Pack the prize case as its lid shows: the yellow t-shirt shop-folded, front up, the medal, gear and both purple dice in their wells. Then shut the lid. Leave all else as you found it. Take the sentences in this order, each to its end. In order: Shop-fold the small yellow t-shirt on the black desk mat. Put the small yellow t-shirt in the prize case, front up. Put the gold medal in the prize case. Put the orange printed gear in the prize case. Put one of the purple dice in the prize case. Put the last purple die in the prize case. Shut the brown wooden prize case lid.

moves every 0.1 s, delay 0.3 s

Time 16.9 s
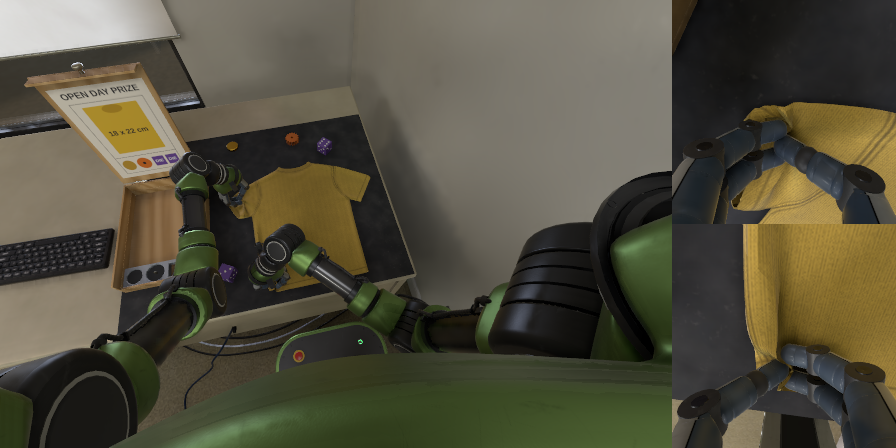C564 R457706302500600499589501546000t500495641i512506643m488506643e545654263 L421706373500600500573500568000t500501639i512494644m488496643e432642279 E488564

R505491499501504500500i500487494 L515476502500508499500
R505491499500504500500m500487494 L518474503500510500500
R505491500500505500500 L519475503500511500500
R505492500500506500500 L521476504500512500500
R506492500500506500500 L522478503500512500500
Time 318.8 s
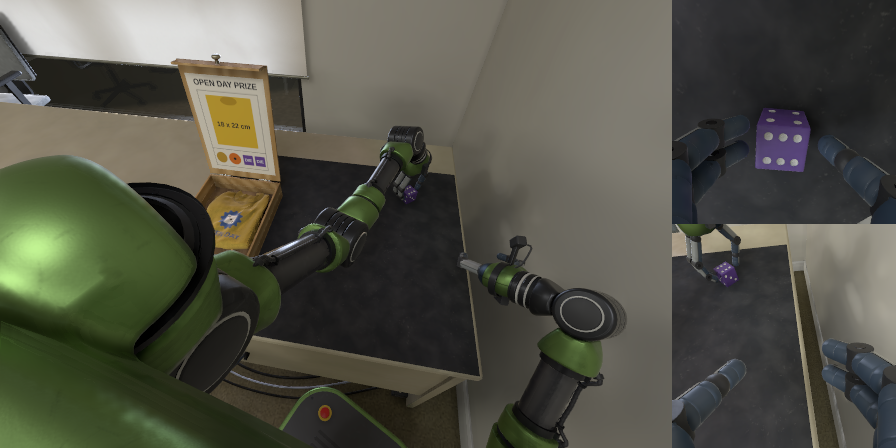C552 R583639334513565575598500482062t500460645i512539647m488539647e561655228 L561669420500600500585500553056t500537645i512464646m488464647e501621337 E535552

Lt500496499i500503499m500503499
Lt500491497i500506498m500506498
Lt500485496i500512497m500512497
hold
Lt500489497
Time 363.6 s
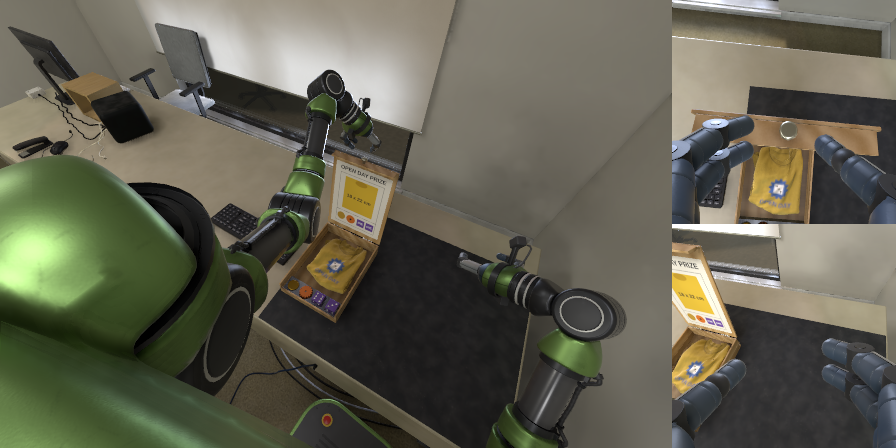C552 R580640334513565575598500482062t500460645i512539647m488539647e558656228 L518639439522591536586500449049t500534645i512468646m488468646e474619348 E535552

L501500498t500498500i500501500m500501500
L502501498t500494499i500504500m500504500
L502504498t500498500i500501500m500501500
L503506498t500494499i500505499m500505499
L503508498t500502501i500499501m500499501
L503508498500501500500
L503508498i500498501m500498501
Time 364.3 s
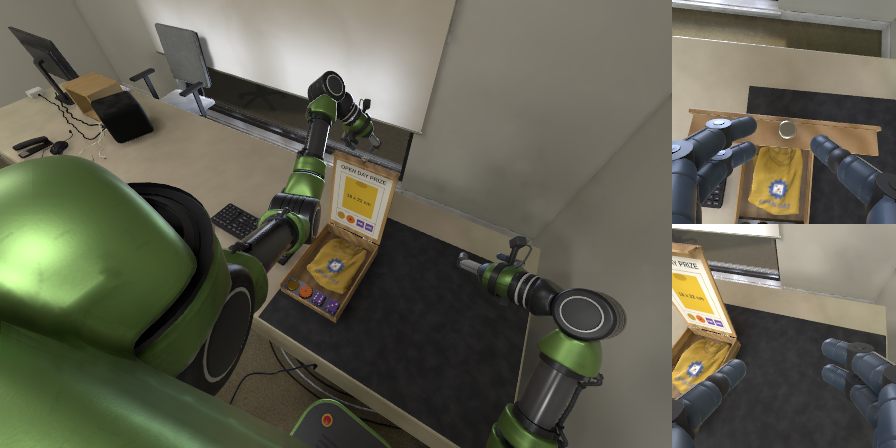C552 R580640334513565575598500482062t500460645i512539647m488539647e558656228 L518640439522591536586500449043t500530645i512470646m488470646e474619348 E535552

L503508498m500499500
L503507498
L502505498
L501503498
hold
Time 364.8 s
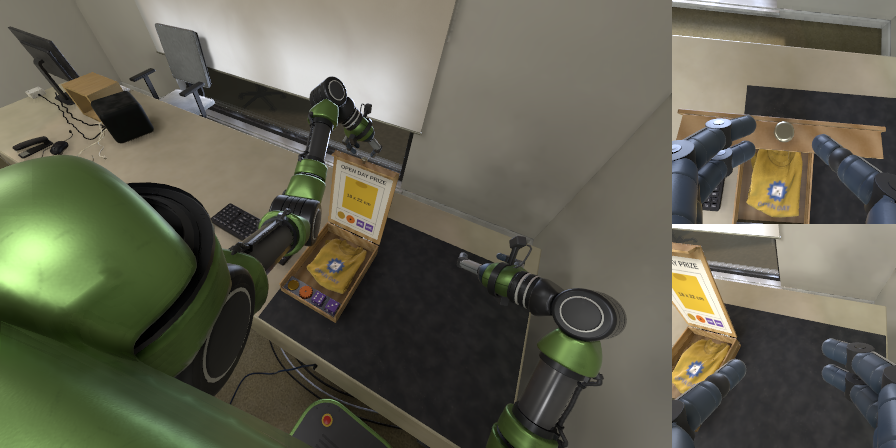C552 R580640334513565575598500482062t500460645i512539647m488539647e558656228 L520643439522591536586500448045t500532646i512469647m488469647e474620347 E535552

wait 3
Lt500498500i500502500m500502500
L501500499500500501500t500494499i500505499m500505499
L501501499t500498500i500502500m500502500
L502502499499500501500t500493498i500506499m500505499
L501504499499500501500t500501500i500500501m500500501
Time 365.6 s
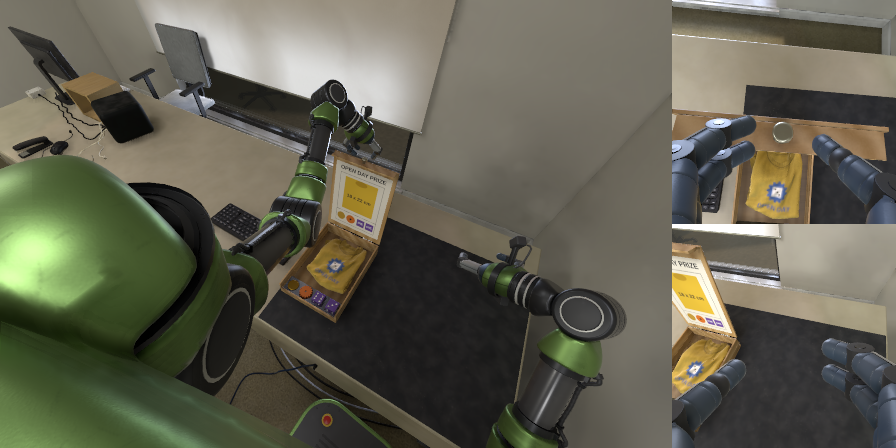C552 R580640334513565575598500482062t500460645i512539647m488539647e558656228 L520645439522591536586500448045t500532646i512469647m488469647e474620347 E535552

L501505500498500501500i500499500
L501505500i500498500m500499500
L502505500498499501500
L502506500498499502500
L502506500
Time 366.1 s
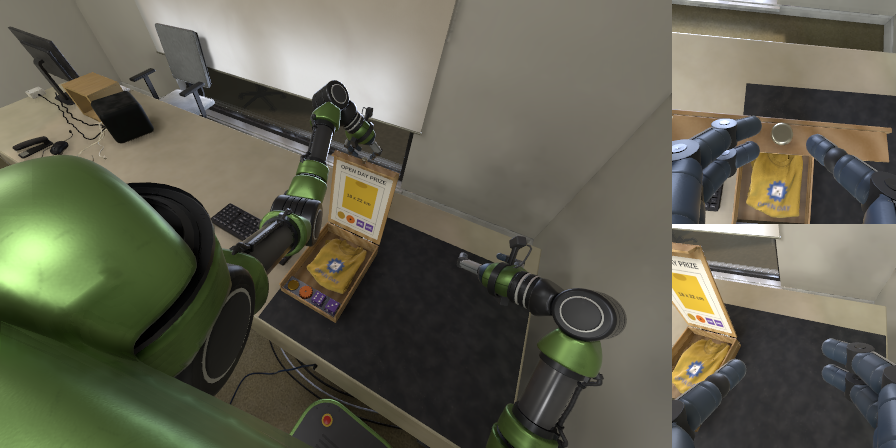C552 R580640334513565575598500482062t500460645i512539647m488539647e558656228 L520646439521591535586500448038t500528645i512473647m488472647e475620347 E535552

L502505500498500502500
L502505499
L502504499498500501500
L501503499
L501501499
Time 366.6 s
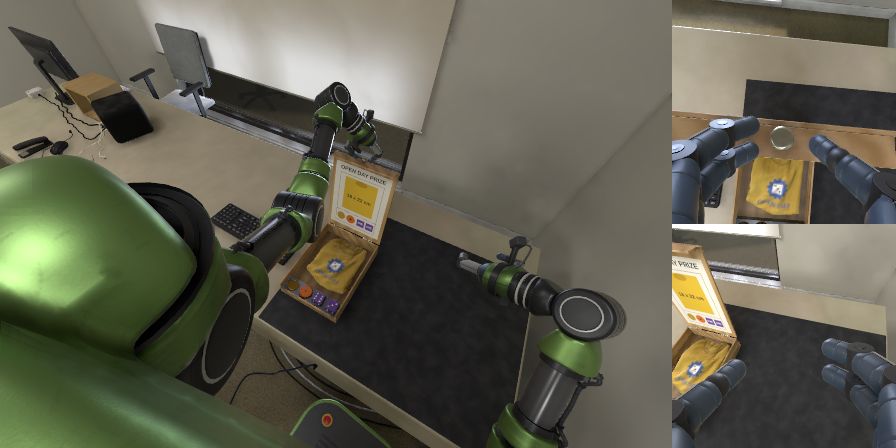C552 R580640334513565575598500482062t500460645i512539647m488539647e558656228 L521649440519593533586500449040t500529645i512472647m488472646e476618348 E535552

hold
hold
hold
L500500498t500496500i500504500m500504500
Li500505500
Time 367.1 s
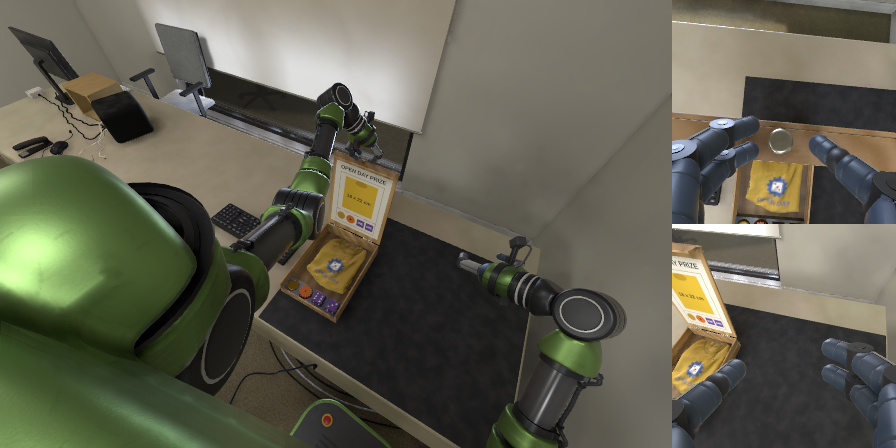C552 R580640334513565575598500482062t500460645i512539647m488539647e558656228 L521650440518593531586500449040t500529645i512472647m488472646e476617349 E535552

Lt500496500m500504500
Lt500496500i500505500m500504500
Lt500496500i500505500m500504500
Lt500496500i500505500m500504500
Lt500496500i500505500m500504500
Lt500496500i500505500m500504500
Lt500496500i500505500m500504500
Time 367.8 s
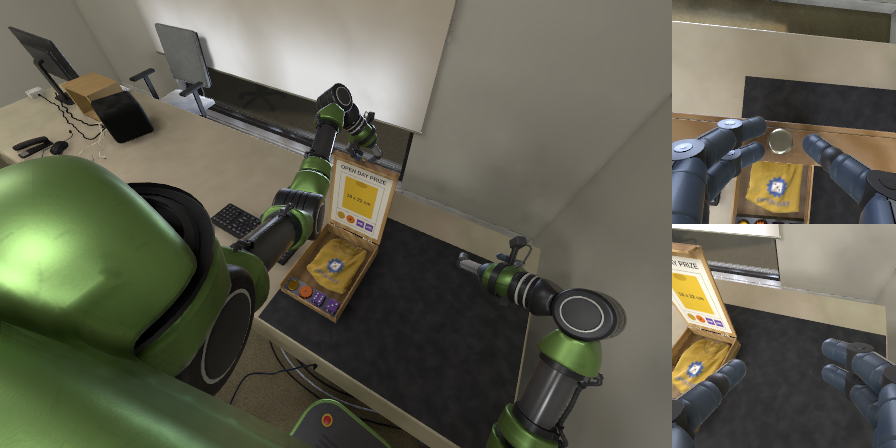C552 R580640334513565575598500482062t500460645i512539647m488539647e558656228 L521651440518593531586500449027t500523645i512479646m488478646e476617349 E535552

Lt500496500i500505500m500504500
Lt500496500i500505500m500499500
Lt500496500i500505500m500499500
Lt500496500i500503500
Lt500498500
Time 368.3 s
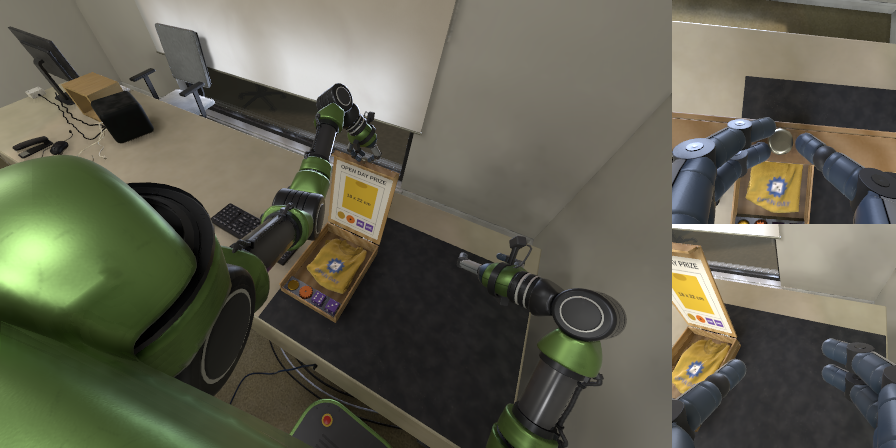C552 R580640334513565575598500482062t500460645i512539647m488539647e558656228 L521651440518593531586500449016t500518645i512485647m488482646e476617349 E535552

Lt500498499i500502499m500503499
Lt500497498i500503498m500504499
Lt500496498i500504498m500505499
Lt500495498m500505499
Lt500496499m500504499
Lt500499499i500500501m500501499
Lt500501500i500498501m500499500
Lt500503500i500496500m500497500
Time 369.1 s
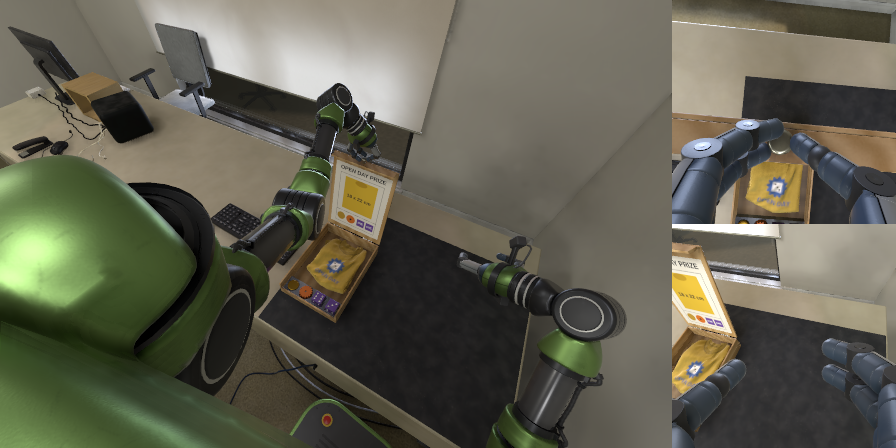C552 R580640334513565575598500482062t500460645i512539647m488539647e558656228 L521651440518593531586500449010t500514644i512491646m488482646e476617349 E535552

Lt500504500i500495500m500496500
Lt500504500i500495500
Lm500499500
Li500494501m500502500
Lt500502501
Li500495501
hold
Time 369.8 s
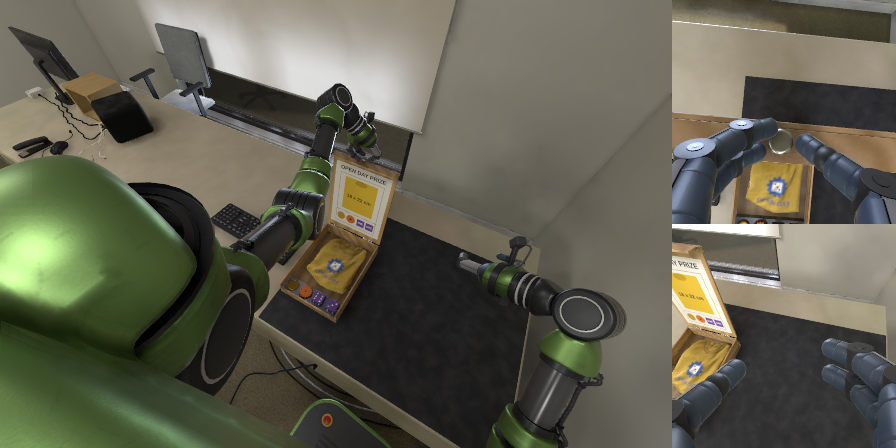C552 R580640334513565575598500482062t500460645i512539647m488539647e558656228 L521651440518593531586500449019t500518645i512486646m488479646e476617349 E535552

L500499498500501500500t500501500
L499500498
hold
L499501498
hold
hold
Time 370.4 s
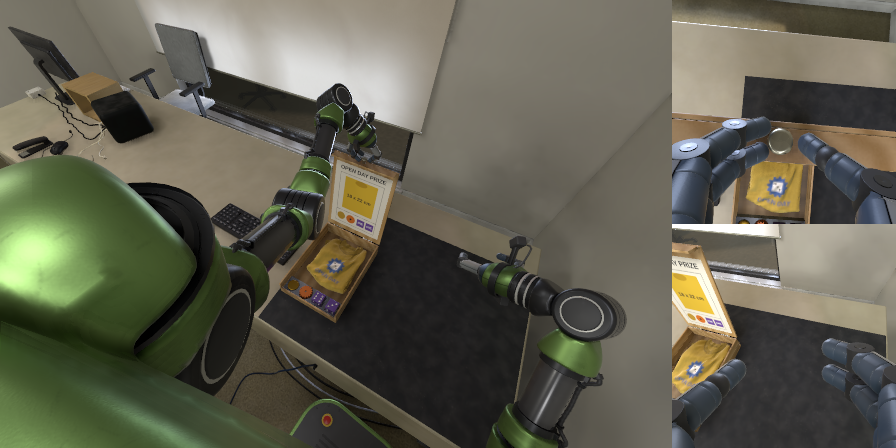C552 R580640334513565575598500482062t500460645i512539647m488539647e558656228 L521651440518593531586500448022t500520645i512481647m488481646e476617349 E535552

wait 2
Lt500496500i500505500m500504500
L500499497500499500500
Lt500496500i500505500m500504500
Lt500496500i500505500m500504500
Lt500496500i500501500m500505500
